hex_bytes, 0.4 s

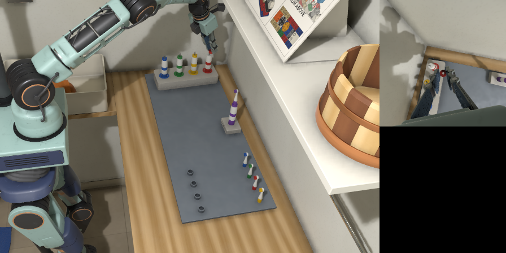R 147 921 1426, 31 92 26, 64 1 -77, 19. Base. Camera 1132, 4 69 72, 100 -6 0

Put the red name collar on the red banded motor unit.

9335DD9818307F3778E69800800800
